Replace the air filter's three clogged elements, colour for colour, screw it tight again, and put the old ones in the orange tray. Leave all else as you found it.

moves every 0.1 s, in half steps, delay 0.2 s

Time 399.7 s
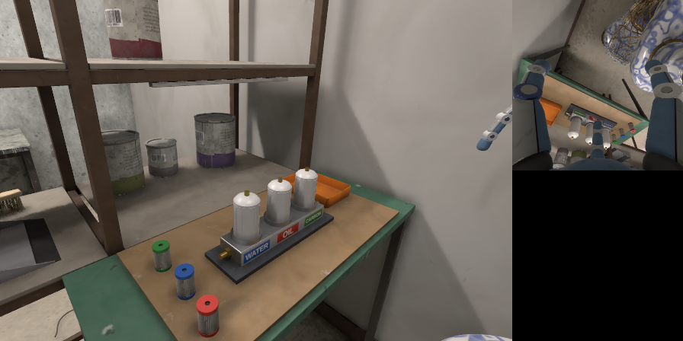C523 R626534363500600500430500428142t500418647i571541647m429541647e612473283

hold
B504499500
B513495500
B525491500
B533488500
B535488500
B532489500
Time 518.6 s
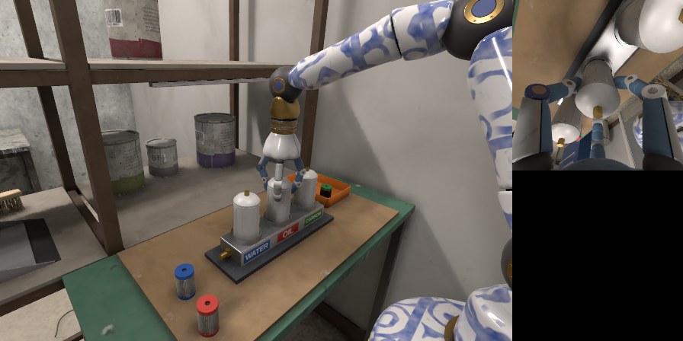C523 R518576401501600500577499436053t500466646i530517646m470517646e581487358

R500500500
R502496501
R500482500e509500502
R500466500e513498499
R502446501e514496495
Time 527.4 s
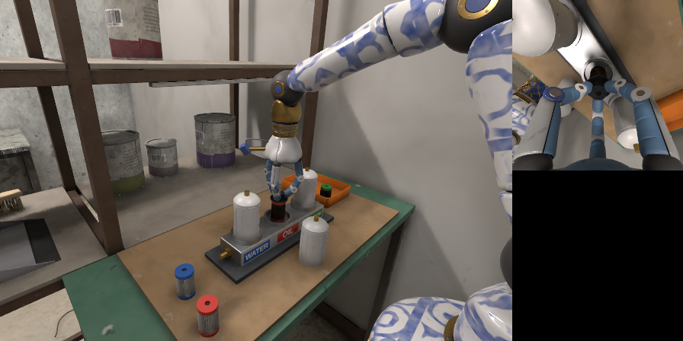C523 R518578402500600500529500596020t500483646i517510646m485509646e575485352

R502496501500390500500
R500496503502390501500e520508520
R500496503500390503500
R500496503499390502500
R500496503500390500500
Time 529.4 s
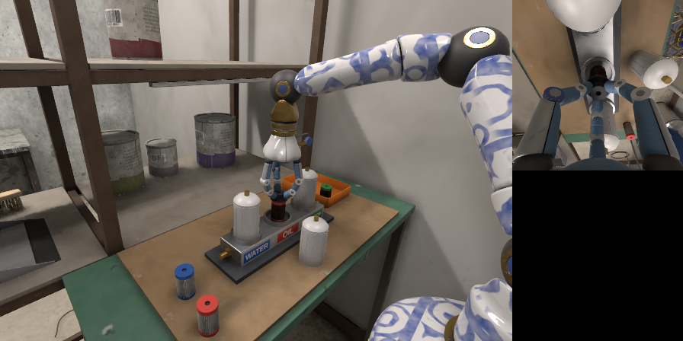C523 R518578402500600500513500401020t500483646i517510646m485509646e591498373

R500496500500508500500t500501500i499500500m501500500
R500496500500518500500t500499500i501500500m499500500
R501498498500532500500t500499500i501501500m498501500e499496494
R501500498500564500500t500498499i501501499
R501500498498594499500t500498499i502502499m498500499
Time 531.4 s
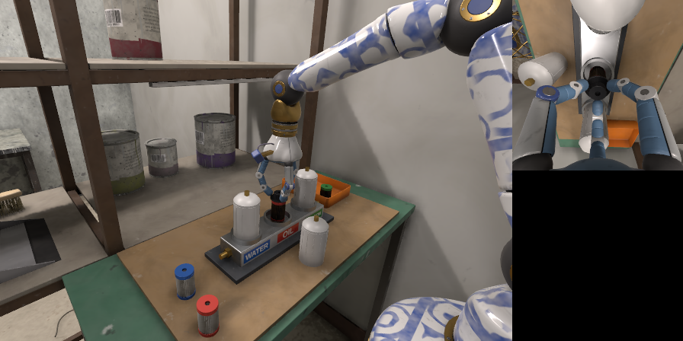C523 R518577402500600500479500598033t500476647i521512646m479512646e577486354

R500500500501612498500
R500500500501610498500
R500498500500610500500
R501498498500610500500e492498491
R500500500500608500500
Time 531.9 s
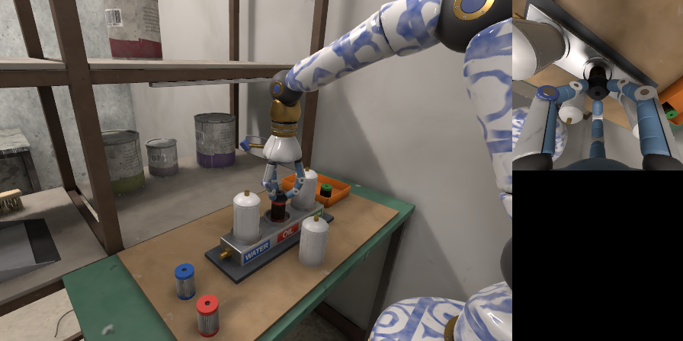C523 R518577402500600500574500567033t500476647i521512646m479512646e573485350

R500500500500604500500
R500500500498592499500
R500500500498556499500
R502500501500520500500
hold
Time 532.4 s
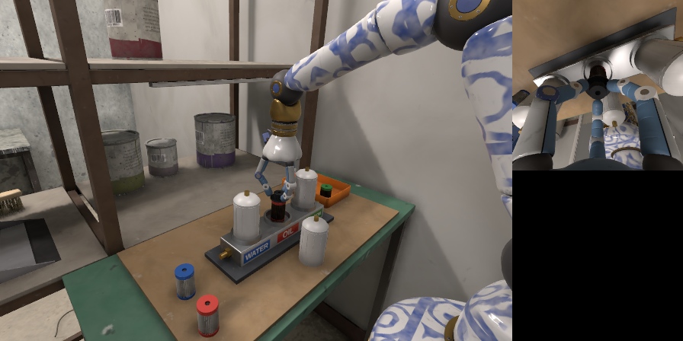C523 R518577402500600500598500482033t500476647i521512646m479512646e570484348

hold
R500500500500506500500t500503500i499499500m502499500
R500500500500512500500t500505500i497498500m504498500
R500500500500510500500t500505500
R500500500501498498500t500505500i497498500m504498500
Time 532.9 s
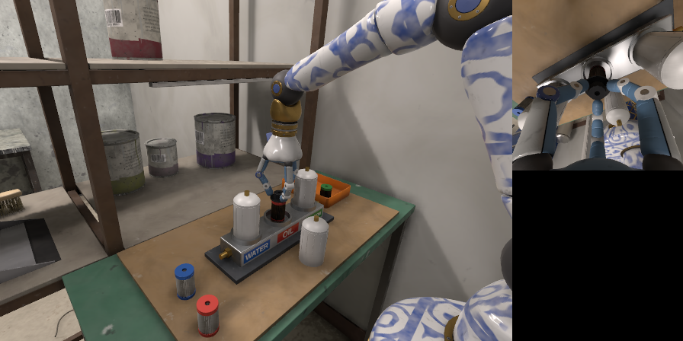C523 R518577402500600500597500477033t500476647i521512646m479512646e570484347

R500500500501468498500t500500499i497498500m504498500
R500500500500434500500i497498500m504498500
R502500501499410502500i499499500m499500500
R500498500500398500500t500508498i494496497m507496497
R498498499502392501500t500515495i487491492m514492492e518502516
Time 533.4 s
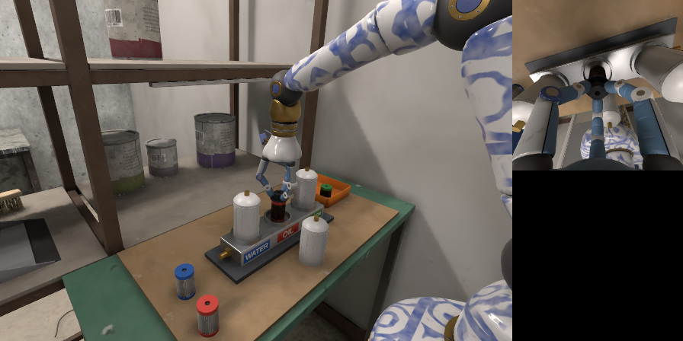C523 R518577402500600500600500506024t500479646i517511647m483510647e570484348

R500500500502390501500t500519492i481488488m520489488
R502498501500390500500m520489488
R502498501500390500500m520491488
R502498501499390502500m520491489
R500498500500390500500m520492489
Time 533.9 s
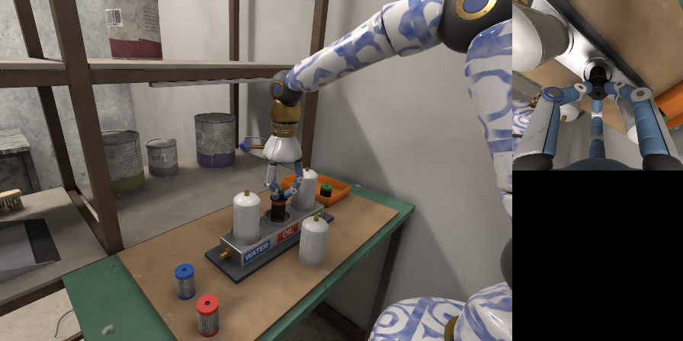C523 R518577402500600501557499582020t500482646i515511646m484508646e574485351

R500498500500390500500
R500498500502390501500e520506520
R500498500500390503500
R500498500500390500500
R500498500500390500500
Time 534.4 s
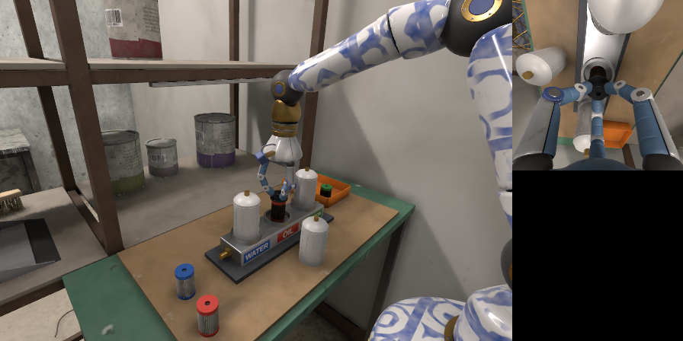C523 R518577402500600501450499587020t500483646i515511646m484508646e578486355

R500498500500390500500
R498498499500390500500i483487489m521493489
R498498499500390500500e521514525
R498498499500390503500
R498498499500390503500
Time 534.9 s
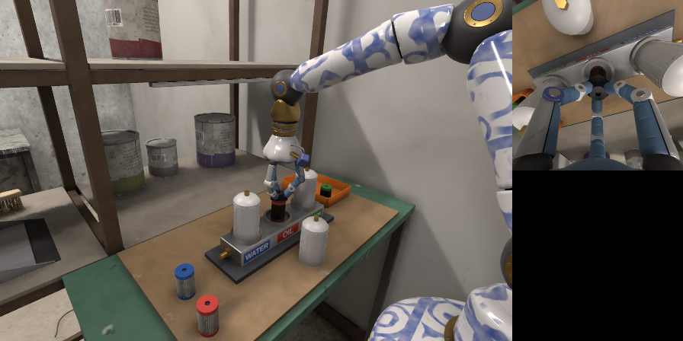C523 R518578402501600500400501502020t500483646i515511646m484508646e582488360

R500498497500390500500
R500498497500390500500
R500498497500390500500e522524531
R500498497500392500500
R500498497499402502500
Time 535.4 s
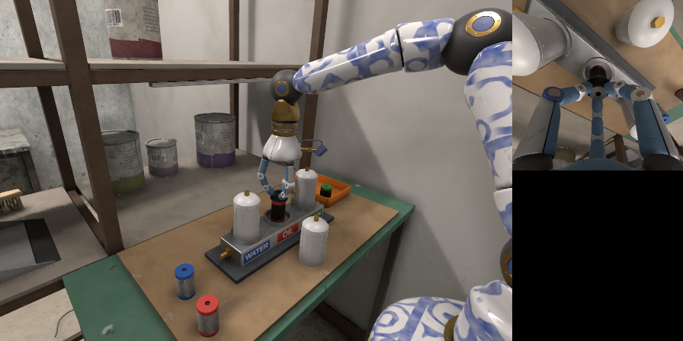C523 R518577402500600500447500415020t500483646i515511646m484508646e588493367

R501498496499418502500m521494489
R502498497500452500500
R502498497500484500500
hold
hold
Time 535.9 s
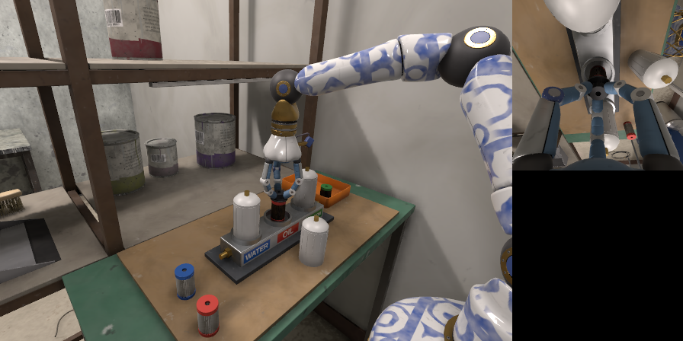C523 R518577402500600500513500401020t500483646i515511646m485509646e592498373

R501498498500500500500
hold
hold
hold
R500500500500500500500
hold
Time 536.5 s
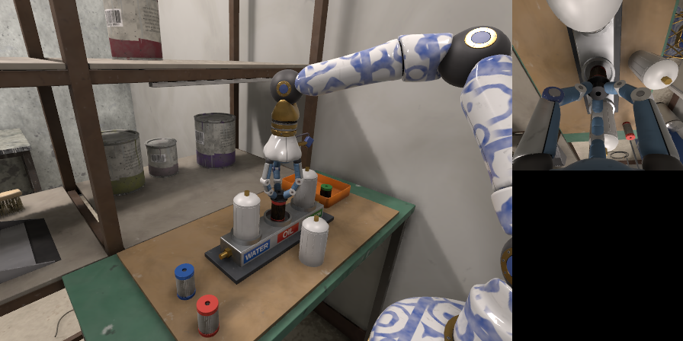C523 R518578402500600500514500401020t500483646i515511646m485509646e592498373

hold
R501498498
Rt500511495i488491494m515495493
R502498497500504500500t500503498i496497498m505499498
R502498497498510499500t500499500i501500500m499500500
R502498497498520499500t500499500i501501500m499501500
R501498498500536500500t500499500i502502500m499501500
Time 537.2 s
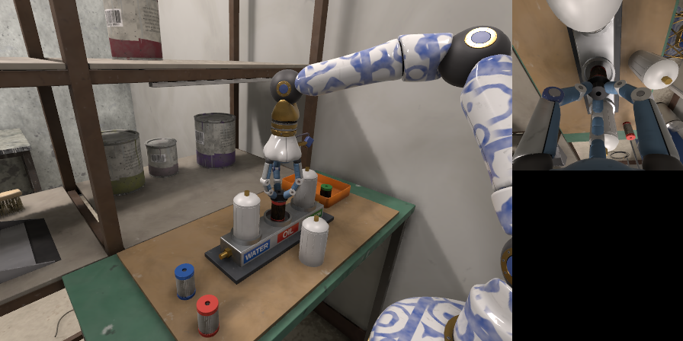C523 R518577402500600500513500401021t500482646i516511646m485509646e592498373

R501498498500568500500t500499500i502502500m499502500
R500500500498596499500t500498499i503502499m497502499
R500500500498608499500t500498499i501501500m498501500
R500498500500610500500m498501500e483482475
R500498500500612500500t500498500i501500500
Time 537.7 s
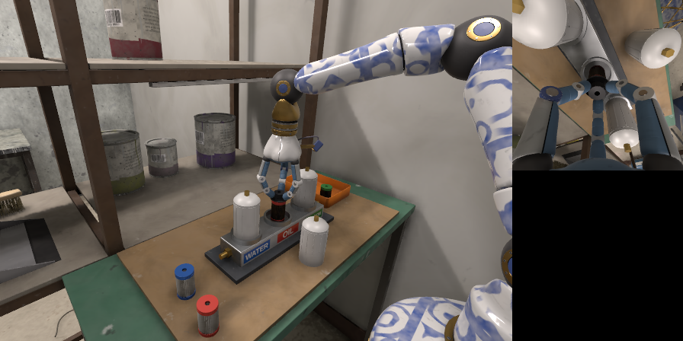C523 R518577402500600500464500407027t500479646i519512646m482511646e589494369

R500500500498610499500i501499500m499500500
R500500500498610499500t500498501i502499501
R500498500500610500500m499500500
R500498500500610500500
R500500500498610499500e485490484
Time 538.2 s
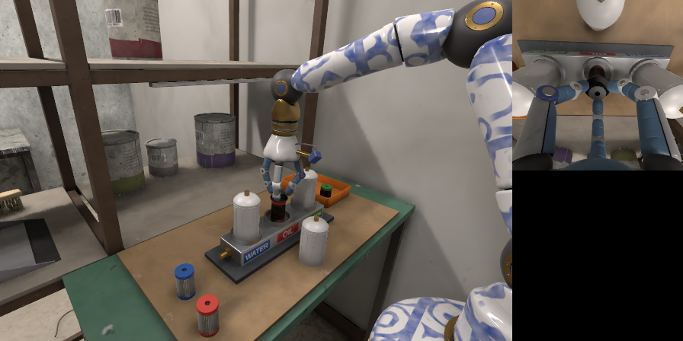C523 R518577402500600500401500483031t500476646i520512646m480512646e584489362

R500500500498610499500m499500500
R500500500500610500500
R500498500500610500500
R500498500498610499500
R502500501498612499500e487496488
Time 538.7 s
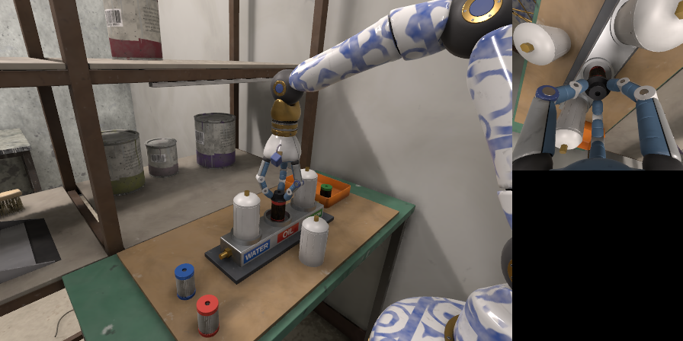C523 R518577402500600500435500576033t500475647i521512647m479512646e579486356

R500500500501610498500
R500500500501610498500
R500500500500610500500
R500500500500610500500
R500498500500610500500
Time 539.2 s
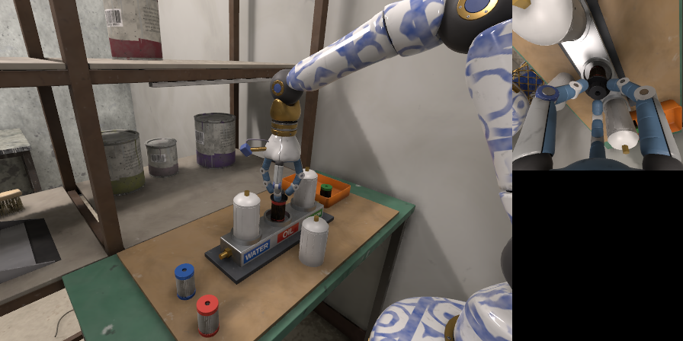C523 R518577402500600500533500595033t500475647i521512647m479512646e574485352

R500498500500610500500e492498491
R500500500500610500500
R502500501498604499500
R500500500498590499500
R500500500501552498500
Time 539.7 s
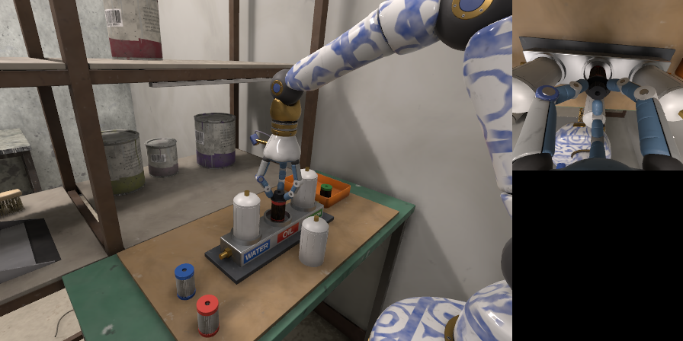C523 R518577402500600500598500521033t500475647i521512647m479512646e571484349

hold
R500500500500502500500
R500500500
hold
R500500500500500500500t500504500i496498500m503499500
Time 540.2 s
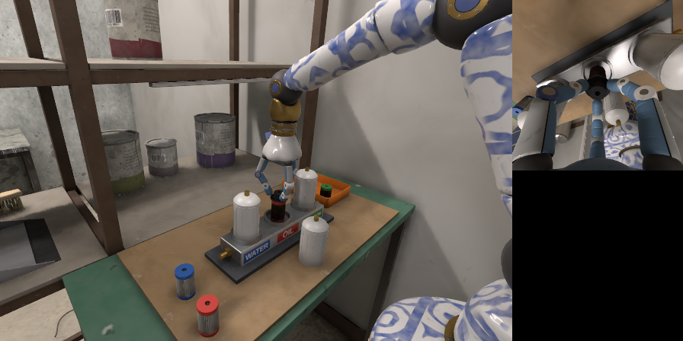C523 R518577402500600500598500479033t500475647i521512647m479512646e569484347

R500500500500508500500t500505500i495497500m504498500
R500500500500512500500t500505500i495497500
R501498498500508500500t500505500i495497500m504498500
R501498498500496500500t500505500i499500499m504498500
R500500500500464500500t500501500i499500499m504498500
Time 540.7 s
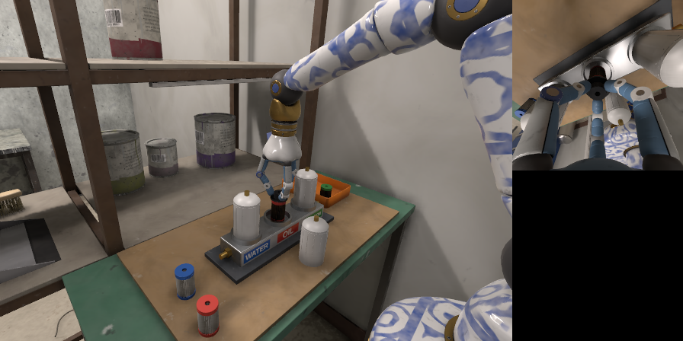C523 R518577402500600500596500473025t500480647i518510647m482510646e569484347

R500500500500432500500t500505498i492496497m505497498
R500500500500410500500t500510495i485491493m512494494
R500500500502396501500t500516492i479487488m518491489
R501500498502390501500t500517491i479486487m520490488e519502514
R501498498500388500500
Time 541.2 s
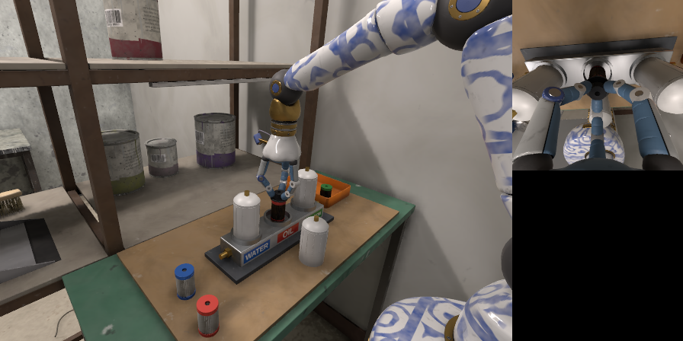C523 R518577402500600500597500526021t500482647i516510647m483509647e570484348

R501498498500390500500
R500498500499390502500
R500498500499390502500
R500498500500390500500
R501498498500390500500e519504519
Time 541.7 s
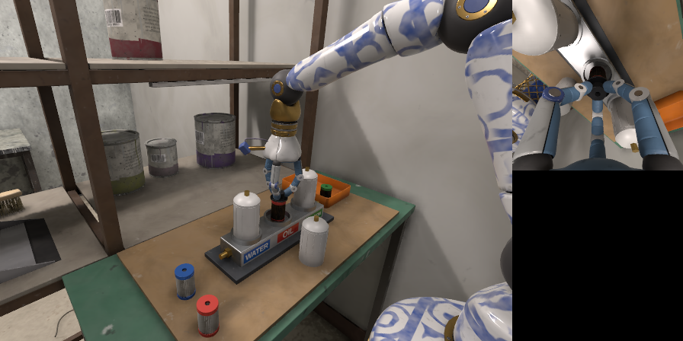C523 R518577402500600500527500596020t500483646i516509647m484509646e575485352

R502498501500390500500
R502498501500390500500
R500498500500390500500
R500498500499390502500
R500498500499392502500e522512521
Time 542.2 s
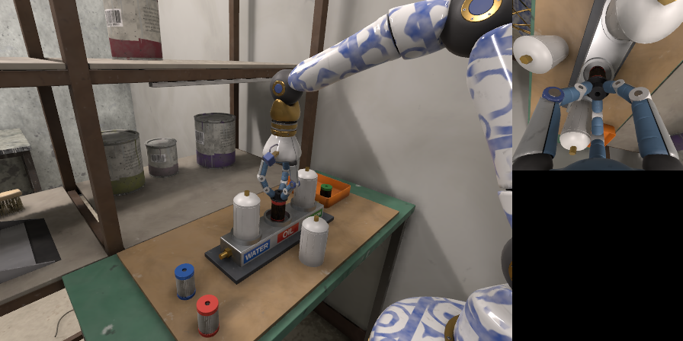C523 R518577402500600500431500573020t500483646i515509647m484509646e579486356

R500498500502390501500
R500498500502390501500
R500498500500390500500
R499498502500388500500i481487488m521491488e520518530
R500498500500390500500
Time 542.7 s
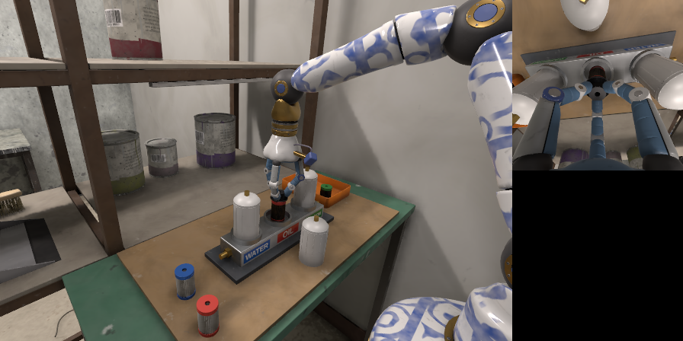C523 R518577402500600500402500479020t500483646i515509647m484509646e584489361

R500498500502392501500
R500498500502390501500
R498498499500392500500
R498498499500404500500e519526529
R498498499499422502500
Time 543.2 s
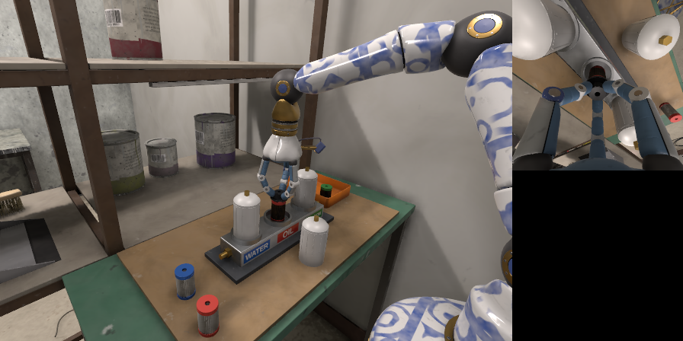C523 R518577402500600500458500409020t500483646i516508647m484509646e589493368

R500498500499456502500
R498498499500484500500
hold
hold
R500498497500504500500t500511495i485492492m514493492
